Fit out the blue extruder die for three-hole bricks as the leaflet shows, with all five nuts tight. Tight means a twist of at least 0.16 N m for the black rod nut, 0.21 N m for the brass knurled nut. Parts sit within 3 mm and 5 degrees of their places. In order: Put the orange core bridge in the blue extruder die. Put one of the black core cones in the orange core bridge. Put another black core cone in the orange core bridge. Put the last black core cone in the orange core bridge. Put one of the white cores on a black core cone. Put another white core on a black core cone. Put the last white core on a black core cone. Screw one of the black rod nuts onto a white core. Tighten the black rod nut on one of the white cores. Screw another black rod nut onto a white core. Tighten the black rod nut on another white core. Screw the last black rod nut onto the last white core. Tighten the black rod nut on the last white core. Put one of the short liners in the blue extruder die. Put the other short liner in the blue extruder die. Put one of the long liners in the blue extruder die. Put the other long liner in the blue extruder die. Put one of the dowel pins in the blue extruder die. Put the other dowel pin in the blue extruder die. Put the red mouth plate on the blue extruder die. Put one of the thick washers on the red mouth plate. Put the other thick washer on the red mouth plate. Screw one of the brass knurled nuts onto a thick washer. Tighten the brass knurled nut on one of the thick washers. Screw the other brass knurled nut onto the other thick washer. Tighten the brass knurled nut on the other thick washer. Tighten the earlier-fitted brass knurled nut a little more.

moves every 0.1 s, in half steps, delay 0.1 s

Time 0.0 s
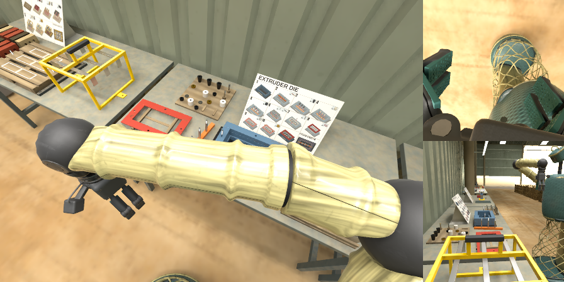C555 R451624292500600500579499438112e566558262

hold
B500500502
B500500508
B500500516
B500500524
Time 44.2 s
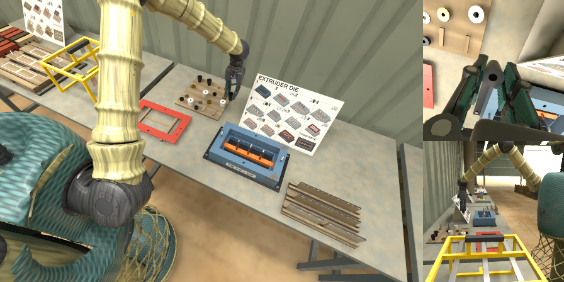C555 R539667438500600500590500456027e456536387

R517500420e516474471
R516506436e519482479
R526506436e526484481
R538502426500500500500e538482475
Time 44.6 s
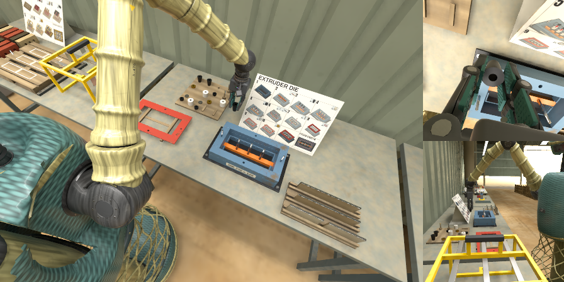C555 R542668421500600500590500456027e460531381

R549496414
R554494409
R557492406
R557490406e551482462
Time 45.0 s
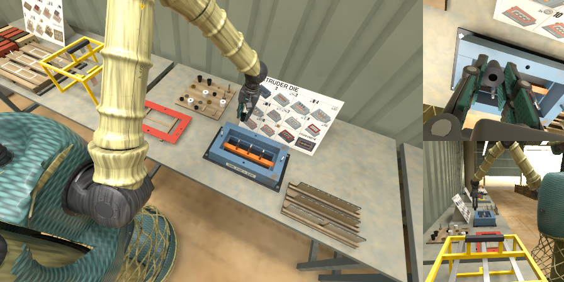C555 R553668402500600500590500456027e472526372

R557488404e549484461
R556490408e549486459
R554492409e549488459
R551496415
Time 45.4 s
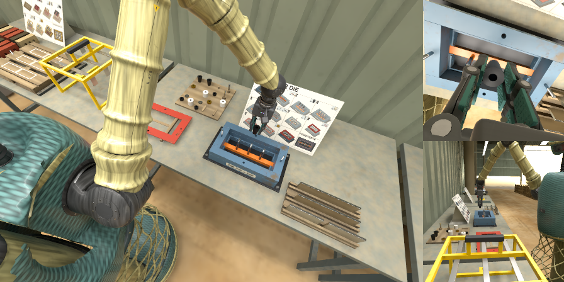C555 R564666385500600500590500456027e481523365

R540508437
R525522458
R512522482
R503516495
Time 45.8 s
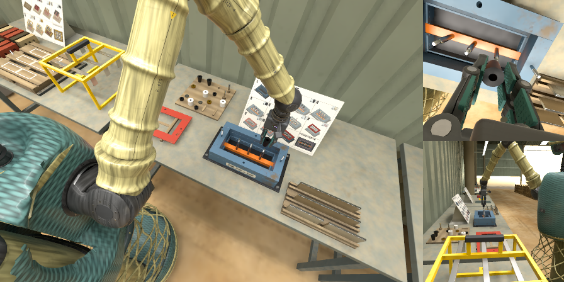C555 R573669370500600500590500456027e492523358

R498506500
hold
hold
hold
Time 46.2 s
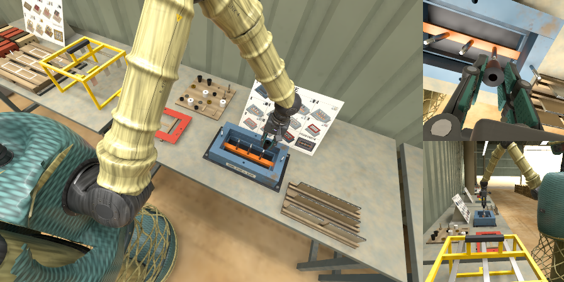C555 R573670370500600500590500456027e493523359

R500506500
R500514500
R500520502
R500524502
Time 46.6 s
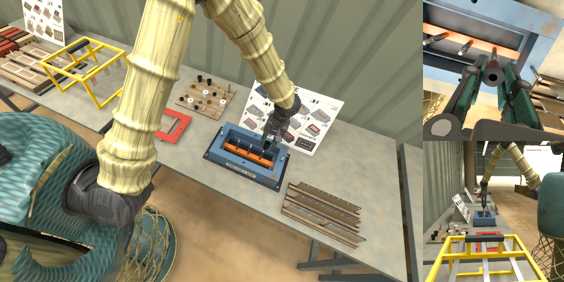C555 R573673370500600500590500456027e495525359

R498524500
R498524500
R498532500e518516512
R498542500
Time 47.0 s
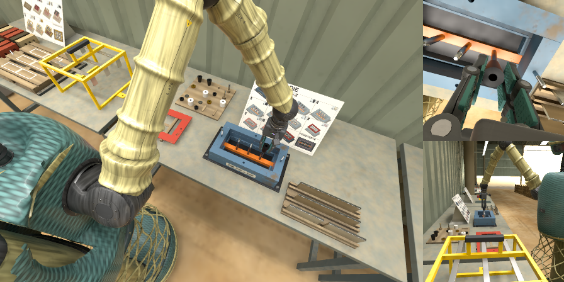C555 R573678370500600500590500456027e499527361

R500548500
R500552500
R500552500
R500546500
